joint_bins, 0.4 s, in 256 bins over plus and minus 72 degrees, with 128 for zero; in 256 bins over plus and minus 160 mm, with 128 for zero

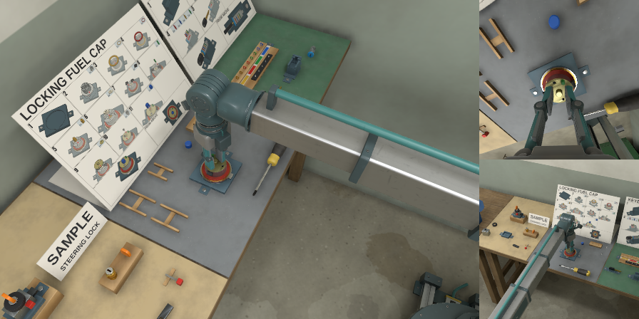R joints 28 92 195 186 -1 -92 -158, 793 -394 56, -1 -1 -100, -76 -65 1, 21. Torso joints 589. Base. Camera 748 157 828, -2 -58 -81, -100 2 1

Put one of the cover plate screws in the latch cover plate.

128 129 128 129 128 127 129 45 128 128 128 128
